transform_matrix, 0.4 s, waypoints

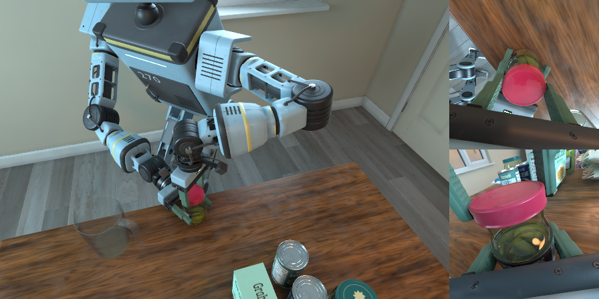R 418 346 42, 21 96 -20, 98 -21 -1, 73. L 414 329 115, 0 0 -100, 100 -1 0, 65. Camera 825 647 777, -64 -34 -69, -48 88 1
right matrix: 0.048 0.977 0.207 0.418 0.191 -0.212 0.958 0.346 0.980 -0.006 -0.197 0.042; gripper: 0.073
left matrix: 0.010 1.000 0.002 0.414 1.000 -0.010 -0.002 0.329 -0.002 0.002 -1.000 0.115; gripper: 0.065

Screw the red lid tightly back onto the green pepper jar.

right matrix: 0.047 0.977 0.207 0.417 0.191 -0.212 0.958 0.346 0.980 -0.005 -0.197 0.042; gripper: 0.063
left matrix: 0.010 1.000 0.002 0.414 1.000 -0.010 -0.002 0.332 -0.002 0.002 -1.000 0.112; gripper: 0.056
